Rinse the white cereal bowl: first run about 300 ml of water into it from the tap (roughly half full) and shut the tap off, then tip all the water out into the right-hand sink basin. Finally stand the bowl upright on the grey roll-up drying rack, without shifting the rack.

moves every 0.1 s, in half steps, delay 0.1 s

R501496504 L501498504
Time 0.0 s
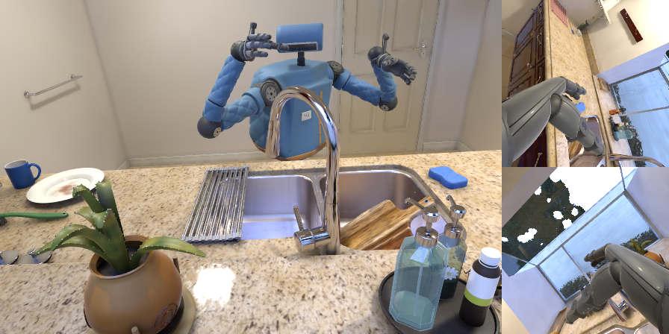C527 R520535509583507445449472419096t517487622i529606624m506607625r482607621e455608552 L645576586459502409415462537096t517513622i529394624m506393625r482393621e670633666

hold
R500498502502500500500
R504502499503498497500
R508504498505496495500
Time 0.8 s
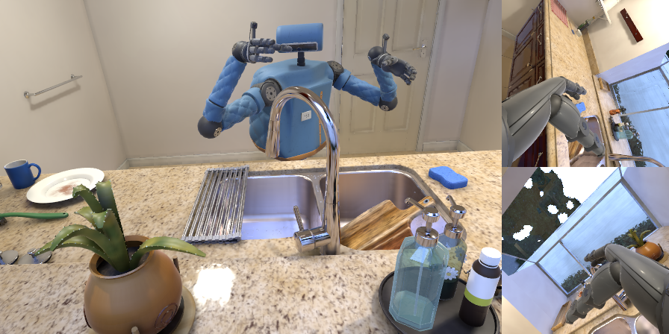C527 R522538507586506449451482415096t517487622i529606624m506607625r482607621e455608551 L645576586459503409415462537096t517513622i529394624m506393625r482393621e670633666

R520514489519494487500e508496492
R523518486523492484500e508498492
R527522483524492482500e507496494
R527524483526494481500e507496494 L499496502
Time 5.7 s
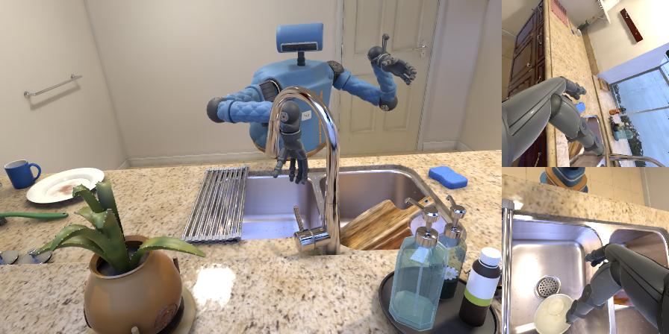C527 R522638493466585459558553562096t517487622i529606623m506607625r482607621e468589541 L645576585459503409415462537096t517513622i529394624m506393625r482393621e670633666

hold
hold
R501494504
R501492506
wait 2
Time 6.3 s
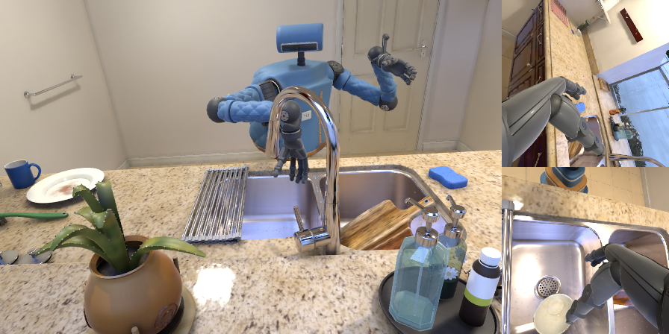C527 R522637493466585459558553562096t517487622i529606623m506607625r482607621e468589541 L645576585459503409415462537096t517513622i529394624m506393625r482393621e670633666

R498508500500500502500t500501500i500499500m500499500r500499500
R497522497501498504500t500506502i499494501m500493500r501493500
R496544491504496507500t500511502i499489501m500488500r501488500
R493566487505494511500t500515501i499486501m500488500r501489500
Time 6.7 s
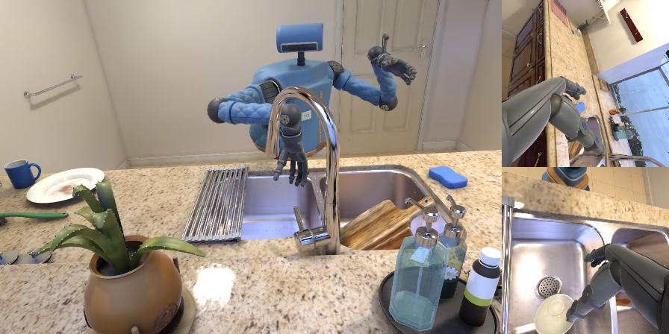C527 R521641492465584459556554563095t517490623i529602624m506603625r482602621e468590541 L645576586459503409415462537096t517513622i529394624m506393625r482393621e670633666

R491580482506492515500t500513500i499488500m500488500r501489500
R492586477506492515500t500509499i499488500m500488500r501488500e546506476
R493584471502494508500t500510500i499489500m500488500r501488500 L501498504
R494574460496496499500i500495500m500489500r501489500
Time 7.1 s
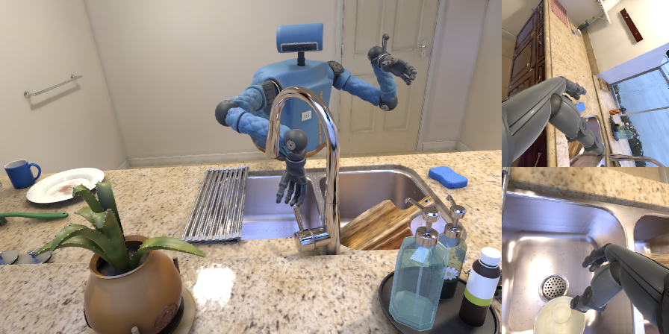C527 R519660487458582461547556568064t517506623i527585625m506587625r484587621e475592537 L645576585459503409415462537096t517513622i529394624m506393625r482393621e670633666

R496564451493498489500t500506500i500495500m500495500r500495500
R499554447489502480500t500504500m500497500r500497500
R501544446487502479500t500503500
R501534452489502480500t500506500i500496500m500497500
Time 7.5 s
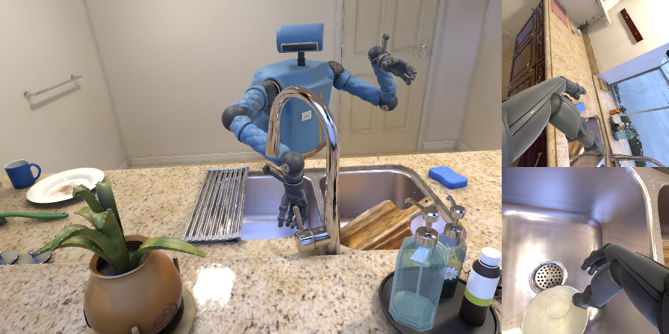C527 R519674476466583457553555565049t517513624i526579625m506579625r485580621e481596535 L645576586459503409415462537096t517513622i529394624m506393625r482393621e670633666

R502522467492502483500t500501500i500499500m500499500
R502510481493502489500
R501502494
Ri500501500
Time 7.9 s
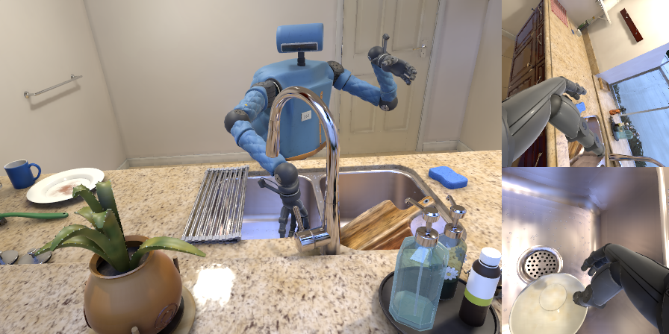C527 R520679468474584453559553561046t517516624i526578625m506578625r485579621e483600534 L645576586459503409415462537096t517513622i529394624m506393625r482393621e670633666

hold
hold
R499502502t500503500i500497500m500497500r500497500
R498510500t500505500i500495500m500495500r500495500
R495524497i500495500m500495500r500495500
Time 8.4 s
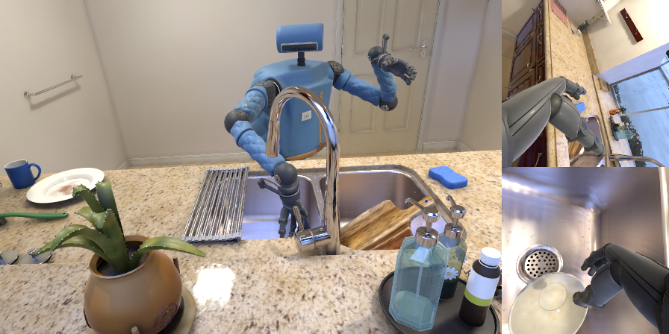C527 R519680468474584453559553561046t517515624i526578625m506578625r485578621e483600534 L645576586459503409415462537096t517513622i529394624m506393625r482393621e670633666

R493534496t500505500i499495500m500495500r500495500
R491540496500498500500t500504500i499495500m500495500r500495500
R493538496t500504500i499495500m500495500r500494500
R495528497t500504500i499494500m500495500r500495500
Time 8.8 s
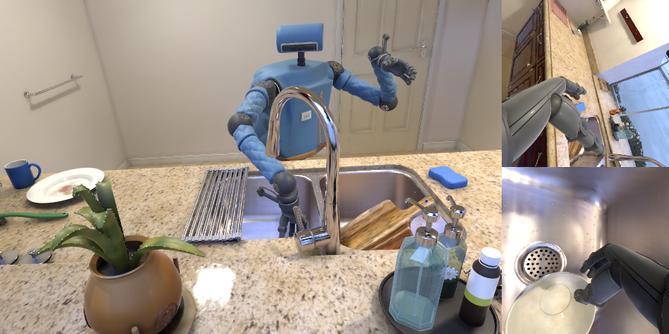C527 R518688467474584453558553562033t517521624i526571625m506571625r485572621e486604533 L645576585459503409415462537096t517513622i529394624m506393625r482393621e670633666

R498516500t500504500i499494500m500495500r500494500
R499504502t500505500i499494500m500495500r500494500
Rt500505500i499494500m500495500r501494500
Rt500505500i499494500m500495500r501494500
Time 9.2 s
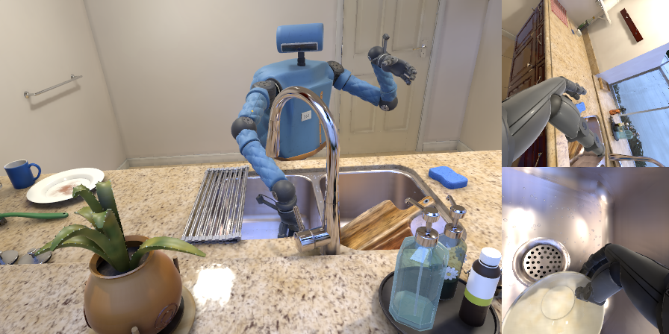C527 R517693466474584453558553562022t517526624i525564625m506565625r486565621e488607533 L645576586459503409415462537096t517513622i529394624m506393625r482393621e670633666

Rt500505500i499494500m500495500r501494500
Rt500505500i499494500m500495500r501494500
Rt500505500i499493500m500495500r501494500
Rt500505500m500494500r501494500
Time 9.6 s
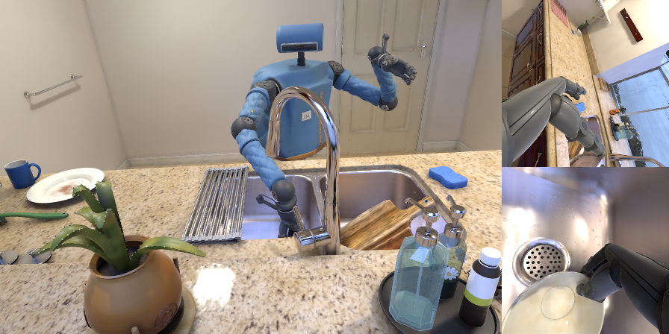C527 R517693466474584453558553562009t517532624i524557625m506559625r487557621e488607533 L645576586459503409415462537096t517513622i529394624m506393625r482393621e670633666

Rt500505500i500498499m500494500
Rt500506500r500499499
Rt500503500i500498499m500499500r500498499
Rt501514495i499487496m500496497r500496498
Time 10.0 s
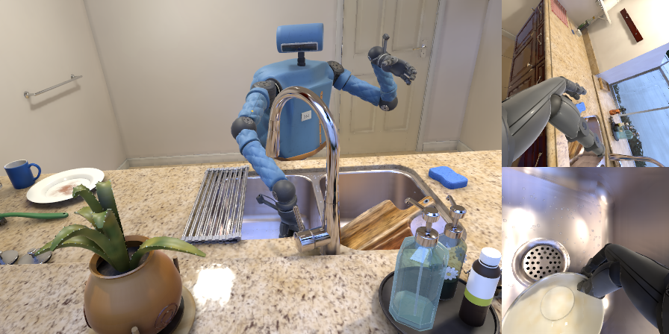C527 R517693466474584453558553562001t517537624i524555625m506553625r487554622e488607533 L645576586459503409415462537096t517513622i529394624m506393625r482393621e670633666

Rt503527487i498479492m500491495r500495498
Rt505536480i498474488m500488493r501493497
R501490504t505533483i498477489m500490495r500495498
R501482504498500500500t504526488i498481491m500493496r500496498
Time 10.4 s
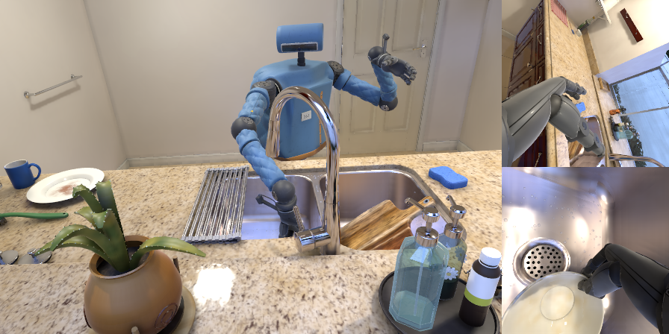C527 R517693466474584453558553562000t517539623i524553625m506551624r487552621e488607533 L645576585459503409415462537096t517513622i529394624m506393625r482393621e670633666

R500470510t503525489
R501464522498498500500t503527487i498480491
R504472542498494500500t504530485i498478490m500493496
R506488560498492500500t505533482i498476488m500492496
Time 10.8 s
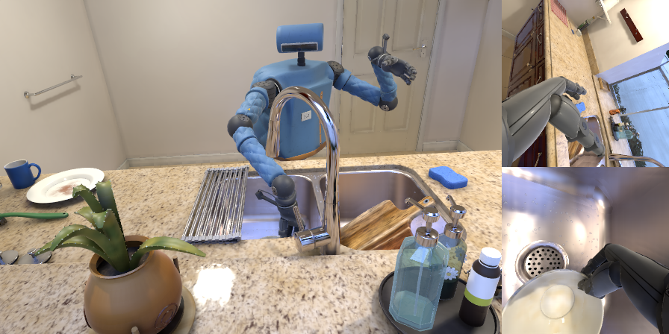C527 R517688468475584452558553562000t517539623i524553625m506551624r487550620e484604534 L645576585459503409415462537096t517513622i529394624m506393625r482393621e670633666

R506502558500492502500t505533482i498474487m500490495
R507510546500494502500i498473486m500488493
R505516528r500498499
R501516512
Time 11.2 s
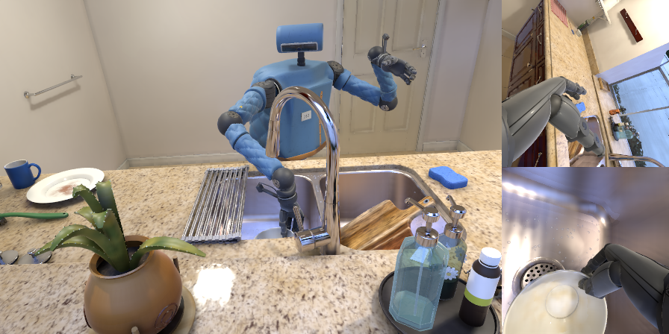C527 R519689479477584451554553565000t517541622i524554626m506553625r487549619e476602537 L645576586459503409415462537096t517513622i529394624m506393625r482393621e670633666

R499512502
R500504502
hold
hold
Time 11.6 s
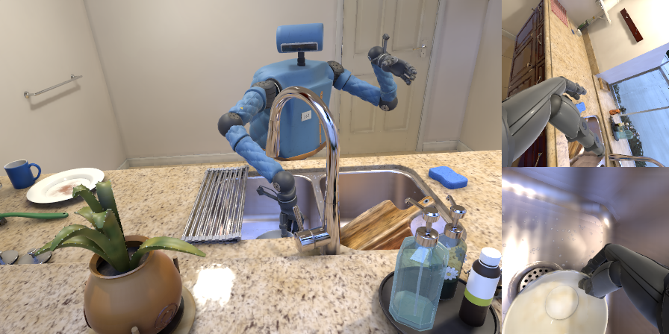C527 R519693480477584451554553565000t517541622i524554626m506553624r487548619e476603537 L645576585459503409415462537096t517513622i529394624m506393625r482393621e670633666

R499496502
hold
R499498502t503524488i498479490m500491495r500499500
Rt501509497i499493498m500497499
R500496502t500499500i500501500m500501500r500501500
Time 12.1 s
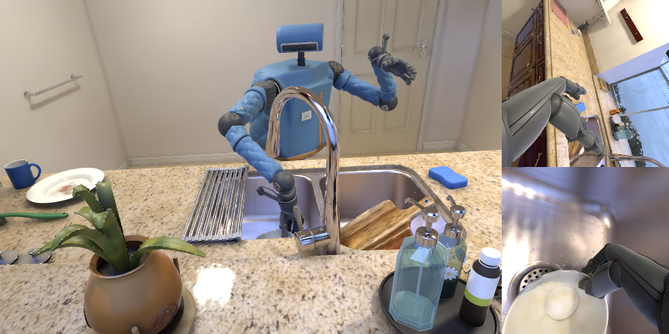C527 R519693480477584451554553565000t517541622i524554626m506553625r487548619e476603537 L645576586459503409415462537096t517513622i529394624m506393625r482393621e670633666

R500494502t500499500i500501500m500501500
Rt500498500i500502500m500502500r500502500
Rt500498500r500502500
Rt500494500i501506499m500506499r500504499
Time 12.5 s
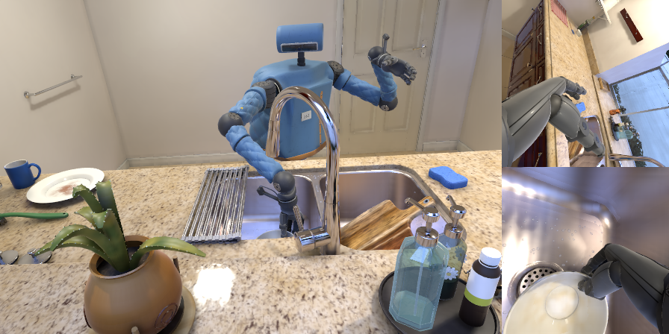C527 R519693480477584451554553565001t517538623i524557626m506556625r487551620e477603537 L645576586459503409415462537096t517513622i529394624m506393625r482393621e670633666

Rt500489500i501512499m500511499r499511500
Rt500484500i502517499m500515499r498525501
Rt500481500i502516499m500515500r497529500
Rt500486501i501511500m500513501r498522499
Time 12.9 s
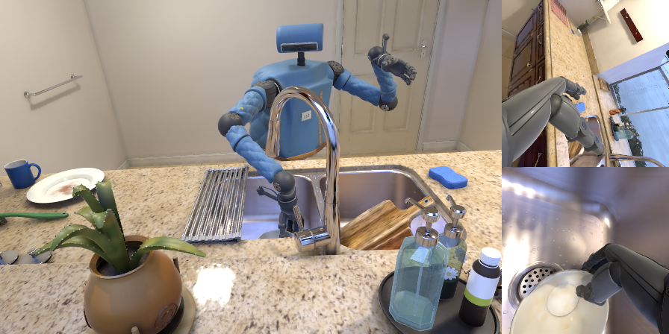C527 R519693480477584451554553565027t517526623i526570625m506568624r485569621e477603537 L645576585459503409415462537096t517513622i529394624m506393625r482393621e670633666

Rt500493501r499506500
Ri500502500m500504500r500497501
hold
hold
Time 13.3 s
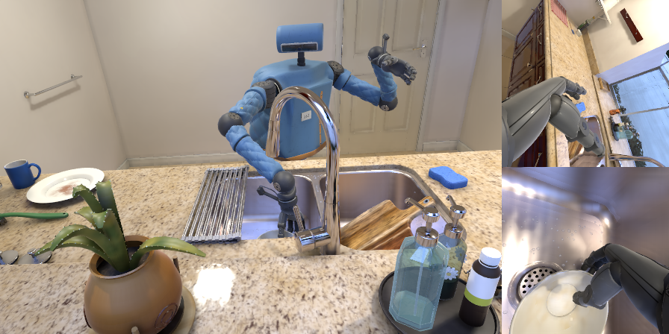C527 R519693480477584451554553565046t517515624i526578625m506578625r484580621e477603537 L645576586459503409415462537096t517513622i529394624m506393625r482393621e670633666

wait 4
R501494504
hold
R501488504
R503478505
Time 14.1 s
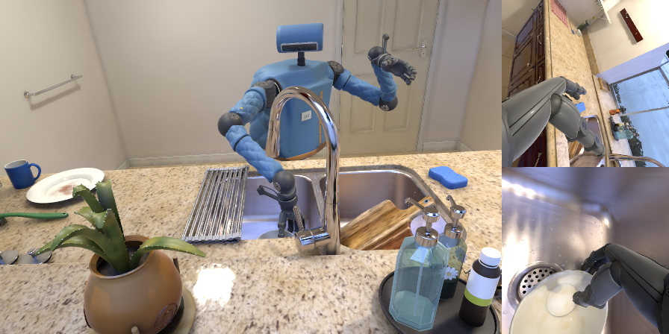C527 R519692480477584451554553565046t517515624i526578625m506579624r485579621e476603537 L645576586459503409415462537096t517513622i529394624m506393625r482393621e670633666

R506464509
R507450511500498500500e492482502
R507448513499486504500e494480501
R505452511497474511500e498484500
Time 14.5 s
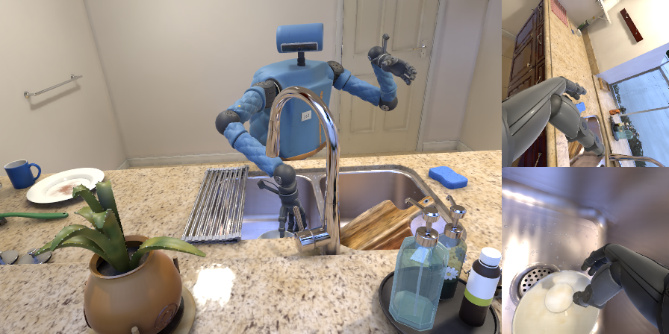C527 R520686481477584450554553565046t517515624i526578625m506579624r485579621e474600538 L645576586459503409415462537096t517513622i529394624m506393625r482393621e670633666

R502462510497468513500
R501470506497468513500
R499474504496468516500
R499474504496468516500
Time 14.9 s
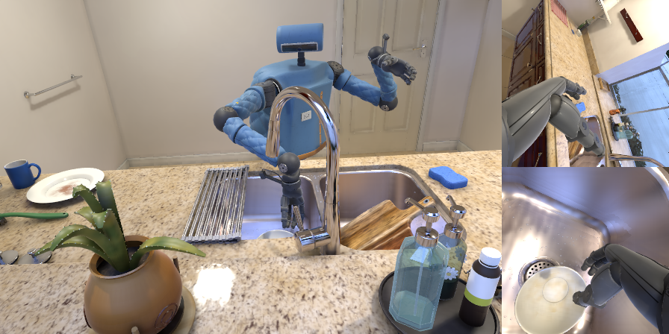C527 R521678483482581444533559574046t517515624i526578625m506579624r485579621e473598538 L645576586459503409415462537096t517513622i529394624m506393625r482393621e670633666

R497474503496470517500
R494472499494470518500
R494472499495470520500
R493472498495472520500
